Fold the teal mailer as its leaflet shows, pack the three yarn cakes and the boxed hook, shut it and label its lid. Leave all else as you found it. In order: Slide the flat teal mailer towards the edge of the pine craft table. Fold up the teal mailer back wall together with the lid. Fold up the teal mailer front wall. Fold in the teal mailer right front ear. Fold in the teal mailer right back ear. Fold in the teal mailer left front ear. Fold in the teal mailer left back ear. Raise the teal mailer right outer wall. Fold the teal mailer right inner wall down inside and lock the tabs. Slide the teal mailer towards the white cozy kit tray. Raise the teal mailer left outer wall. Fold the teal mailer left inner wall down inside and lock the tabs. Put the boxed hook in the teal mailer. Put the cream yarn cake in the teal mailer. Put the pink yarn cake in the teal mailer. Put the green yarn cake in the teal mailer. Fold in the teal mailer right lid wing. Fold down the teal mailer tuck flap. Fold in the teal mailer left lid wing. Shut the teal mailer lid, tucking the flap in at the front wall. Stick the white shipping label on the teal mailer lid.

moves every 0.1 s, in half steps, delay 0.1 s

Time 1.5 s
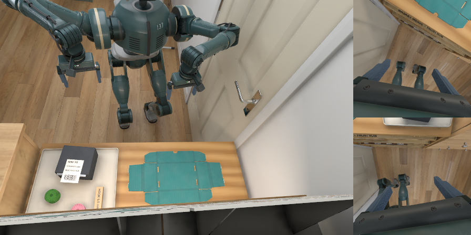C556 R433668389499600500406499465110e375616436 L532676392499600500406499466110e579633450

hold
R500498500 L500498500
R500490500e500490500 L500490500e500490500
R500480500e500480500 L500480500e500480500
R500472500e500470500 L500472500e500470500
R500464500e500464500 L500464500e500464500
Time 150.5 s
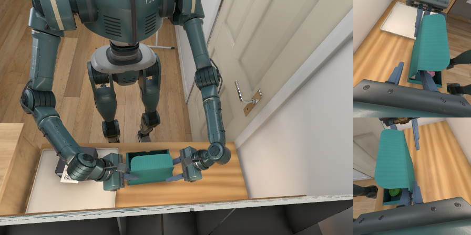C556 R493690306569571515520500402006e406658355 L520689309430571489484500599044e552643390

hold
L497500503500502500460
L496500507500506500460
L496500510499508501460
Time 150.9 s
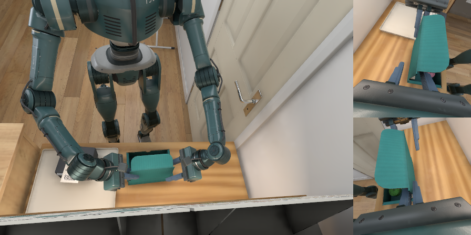C556 R494690306569571515520500402006e406658355 L520689310430571490486500599038e552643390

L496500507499508501467
L499500504
L499500501
hold
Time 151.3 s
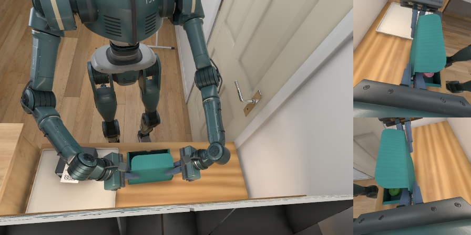C556 R494690307569571515521500402006e407658355 L519689311430571492490501599006e552643390

hold
hold
L503500503503502500540
L509498503503502500540
L513498501500500500540
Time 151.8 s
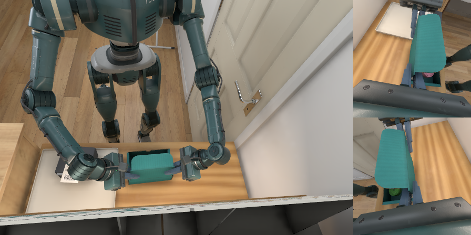C556 R494690306569571515521500402006e407658355 L520689311430571494491500600015e552642389

L517500500500496500540
L517500500500494500536
L517500500500494500500
L517500503500494500500
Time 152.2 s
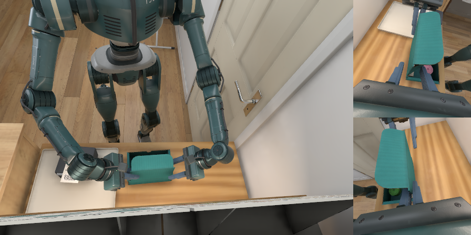C556 R494690306569571515520500402006e407658355 L523689311430571491487500599051e554643391

L520500506
L521500507500498500500
L524500507
L526502508
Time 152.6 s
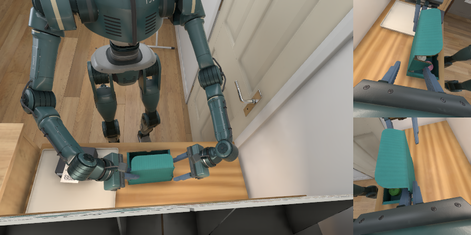C556 R494690307569571515521500402006e407658355 L528689313430571490485500599060e557644393

L527502510
L526506525501500490500
L524512541503500480500
L513518547504500476500
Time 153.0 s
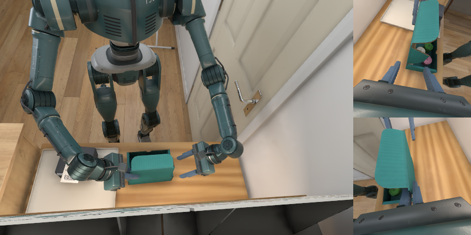C556 R494690307569571515521500402006e407658355 L534690318435576490485500599060e562647398

L500522542504500473500
L486526537503500472500
L475530531504500473500
L469536523504500479500
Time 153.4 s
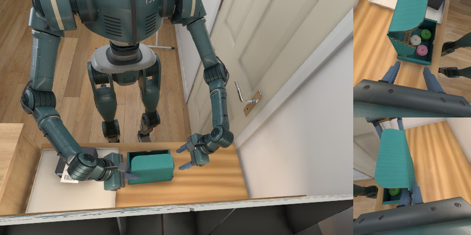C556 R494690307569571515521500402006e407658355 L532695325450586492485501599060e564651404

L469536512503500486500
L482532504
L494526500
L500524500
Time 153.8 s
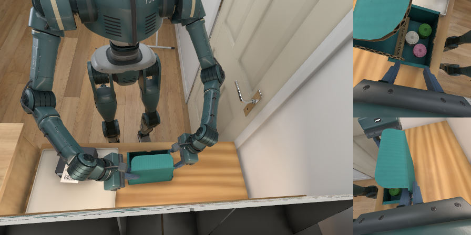C556 R494690307569571515521500402006e407658355 L527703328458591493485500599060e562654406

L499522501
L499514501
hold
hold
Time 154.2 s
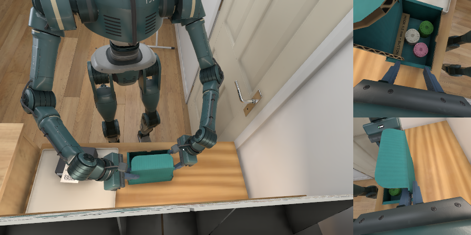C556 R494690307569571515521500402006e407658355 L527705328458590493485500599060e561655406

R500500500500500500539 L500514500
L500518500
R490496501500506500500 L501520501
R482496502500512500500
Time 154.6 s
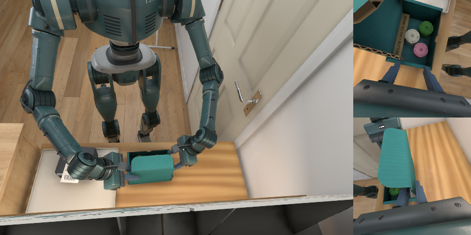C556 R493690307569571513519500402026e405658355 L527705328457590493485500599060e561654406

R475496503
R472500503
R472502500
R472502500
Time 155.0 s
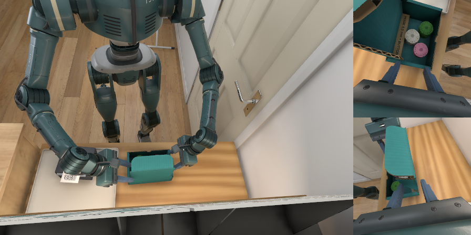C556 R487689308570571511515500401045e399659358 L527705328457590493485500599060e561655406

R472500497
R472496495
R476462493500500508500
R482424490499500518500
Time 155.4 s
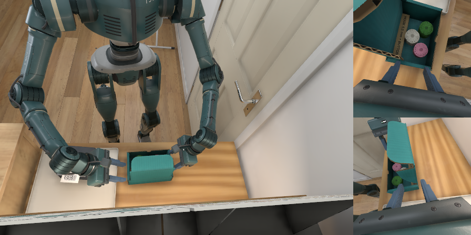C556 R481686308568572510515500401045e395657358 L527705328457590493485500599060e561655406

R496406490497500528500
R511412494496500535500
R538432498495500537500
R561456504495500537500
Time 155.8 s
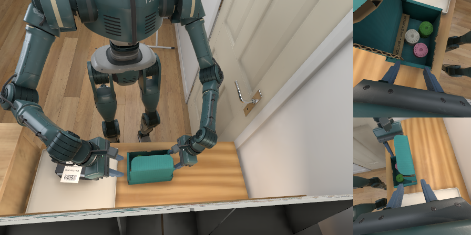C556 R483667307549587507515500401045e401646346 L527705328457590493485500599060e561655406

R581478506495500537500
R591492508495500537500
R586506509495500534500
R574512508496500527500
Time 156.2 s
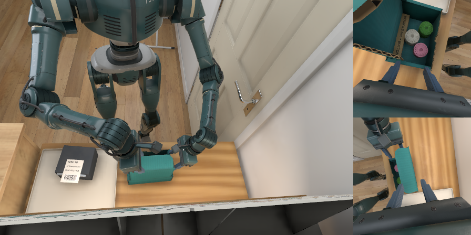C556 R501665309524597504515500401045e425637339 L527705328457590493485500599060e561655406

R542510503497500514500
R514506500499500504500
hold
hold
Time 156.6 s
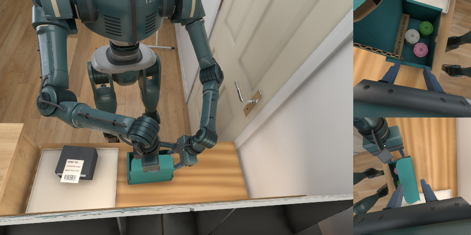C556 R506666310517599502515500401045e433635339 L527705328457590493485500599060e561655406

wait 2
R501502496
R503502494
R504502496
hold
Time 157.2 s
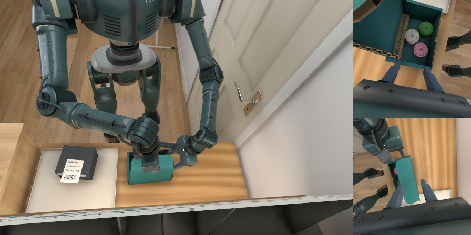C556 R507666310517598502515500401045e433635339 L527705328457590493485500599060e561655406

hold
hold
R501516496501500501494
R501530496
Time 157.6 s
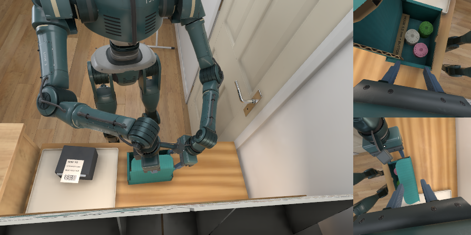C556 R507667309517598502515500401040e433635339 L527705328457590493485500599060e561655406

R501536496
R503534497
R503534500497502500500
R501534504496502499500
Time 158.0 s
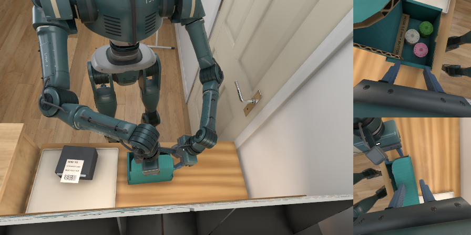C556 R507674309517599502514499401039e433638340 L527705328457590493485500599060e561655406

R499528516491500497500
R497524528486500497500
R496524533482500499500
R496526533482500499500
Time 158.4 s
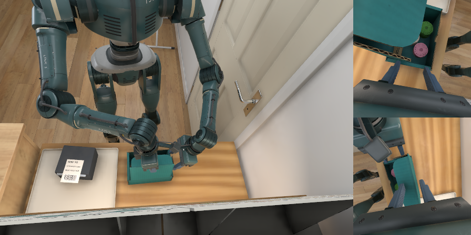C556 R506679315519598492514489402038e428643343 L527705328457590493485500599060e561655406

R496528533483500497500
R496530533483500497500
R496530530480500497500
R496532527480500497500
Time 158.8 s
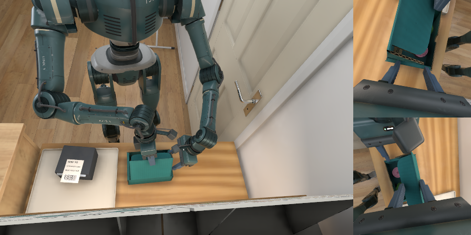C556 R505684322521595478514475404039e422649346 L527705328457590493485500599060e561655406

R497536525480500497500
R496538524479500499500
R496540521479500499497
R497540517482500499508
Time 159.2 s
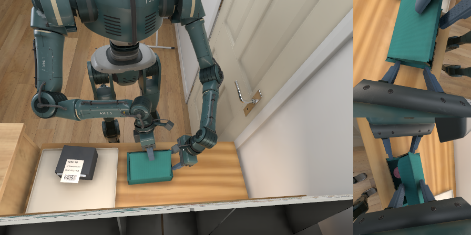C556 R505691328523590463513459410039e419654350 L527705328457590493485500599060e561655406

R499526510490500499500
R500512500
R500506497500500500500
hold
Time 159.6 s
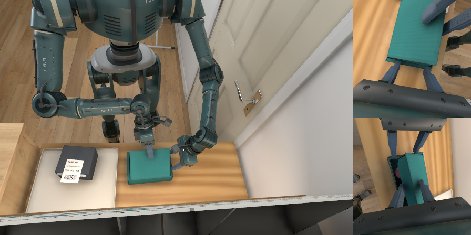C556 R504693329523588458513455412038e418655351 L527705328457590493485500599060e561655406

hold
hold
R501514496496502499500
R500524497490502499500
R500528500487502499500
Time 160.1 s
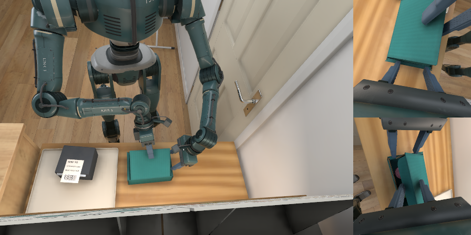C556 R504695329524587456512452413038e417657352 L527705328457590493485500599060e561655406

R500528500484500499500
R500528500484500499500
R500526500487500499500
R500518500
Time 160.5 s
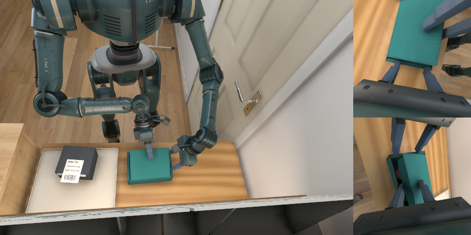C556 R504700331525581446511443419038e416659355 L527705328457590493485500599060e561655406

hold
hold
R500506500514500503510
R499506504527500504500
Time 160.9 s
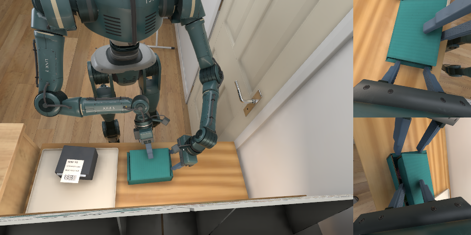C556 R504701331525580446511442419039e416659355 L527705328457590493485500599060e561655406

R499508510534500505500
R499508510534500505500
R500508508535500504500
R499508507535500504500
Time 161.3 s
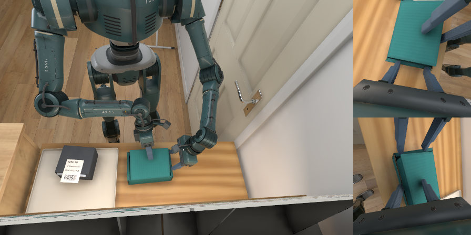C556 R504702333522592466513463408048e418658354 L527705328457590493485500599060e561655406

R500508503533500504500
R501510501531500505500
R500512500531502505500
R501514499530502504500
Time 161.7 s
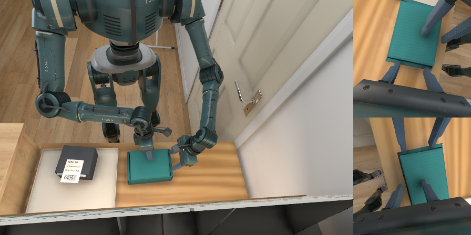C556 R504703334519597487513484402048e420657353 L527705328457590493485500599060e561655406

R500518497520500503500
R500520497508500500500
R500514497503500500500
hold
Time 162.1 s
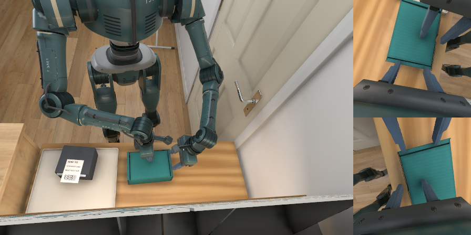C556 R504705334518598501513499401048e422656352 L527705328457590493485500599060e561654406

hold
R501498499501500501483
R499482499501502501500
R486462492497508503500
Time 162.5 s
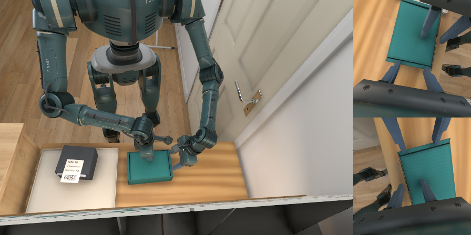C556 R504703334517599502513500401034e423656352 L527705328457590493485500599060e561655406

R470452482492516509500 L501516501
R459470473486528517500 L501500501
R456490468482538521500 L500482500
R453498465479542524500 L499470496
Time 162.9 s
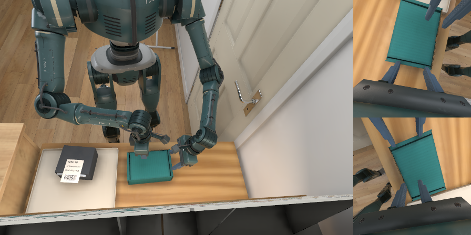C556 R496697329505599490493490401031e420654350 L527704328458590494485500599060e561654406

R452498466478542526500 L499466493499502499500
R452500469478544526500 L500472492
R452498469478544526500 L500476492
R452498469478542526500 L500486494
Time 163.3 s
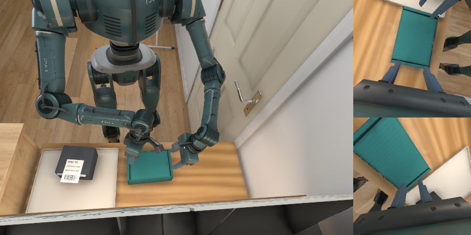C556 R485696322480595476465470411031e423653349 L527697326458591494486500599060e562652404

R452498469478542526500
R450500468476542524500e515482487 L500500500
R450500468478542523500e511458469
R449500466479542524500e514442460
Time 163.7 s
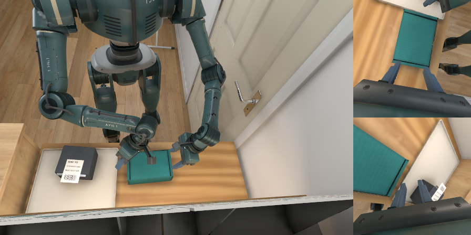C556 R475696315455584470448448432031e426648346 L527697326458591494486500599060e562652403

R446502466478544526500e521442464
R446502466478544526500e525450474
R447502468478544523500e532462484
R447502468478544523500e535472493
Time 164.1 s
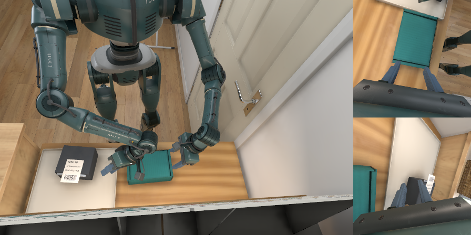C556 R463696308431569476442428462031e431637340 L527697326458591494486500599060e562652403

R450502468479542524500e544482501
R450502468479542524500e551494511
R455500472479540521500
R470500485486524514500
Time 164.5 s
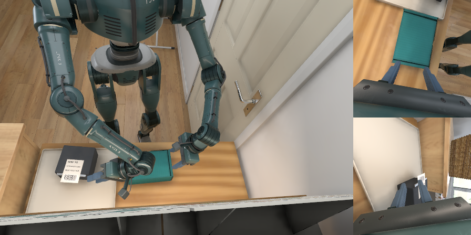C556 R452697301415552492448415493031e442636342 L527697326458591494486500599060e562652403

hold
hold
hold
hold
hold
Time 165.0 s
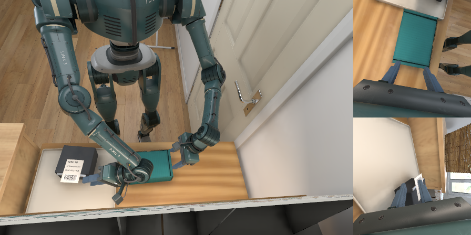C556 R451697300414550493450413496031e444636343 L527697326458591494486500599060e562652403

R499500501
hold
R499500501
hold
hold
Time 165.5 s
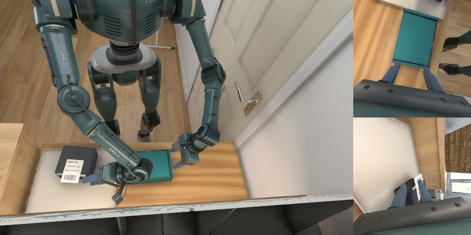C556 R451697301414550493450413496031e443636343 L527697326458591494486500599060e562652403

R487506502500502506500
R475510503500502511500
R469512506499502513500
R468512504499500510500e489506497
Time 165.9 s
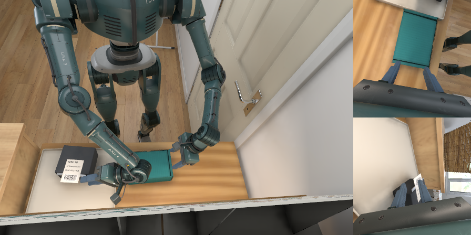C556 R448698301412546494454411496031e443637343 L527697326458591494486500599060e562652404

R467512502499500507500e483502494
R467508499499500504500e477500492
R466506500
R467504499
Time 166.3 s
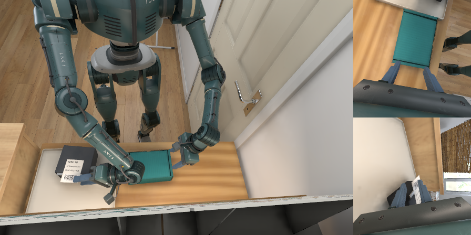C556 R440700301409541493459409497031e437638342 L527697326458591494486500599060e562652403

R482502499
R494502500
hold
hold
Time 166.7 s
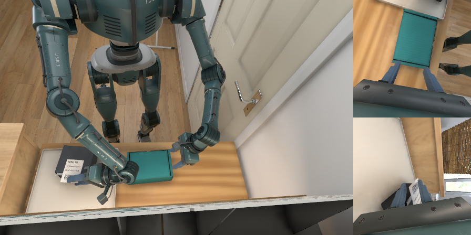C556 R437701301409541493459409497031e435638341 L527697326458591494486500599060e562652403

R500500500500500500470
hold
hold
hold
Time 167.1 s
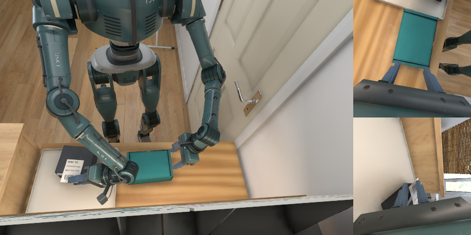C556 R437701301409541493459409497012e435638341 L527697326458591494486500599060e562652403

hold
R503508500501500499500
hold
hold
